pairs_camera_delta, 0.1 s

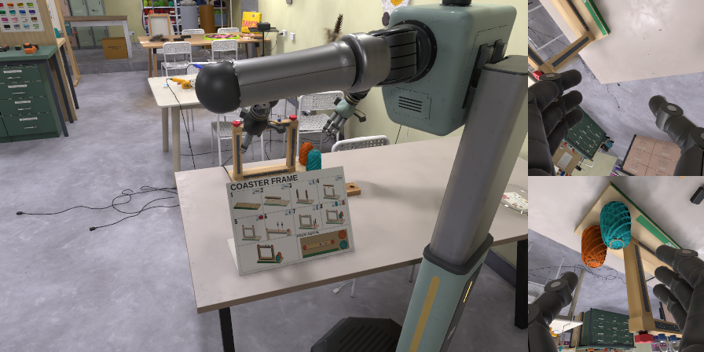R 302 -209 1587, -40 68 61, -45 43 -78, 80, tips 0 -49 145, 23 48 147, 0 48 146, -23 48 147. L -51 -121 1209, -25 45 86, -34 79 -51, 69, tips 0 44 145, 23 -42 146, 0 -43 146, -23 -43 147. Base. Camera 1594, 1 -87 -49

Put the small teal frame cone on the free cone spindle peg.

done
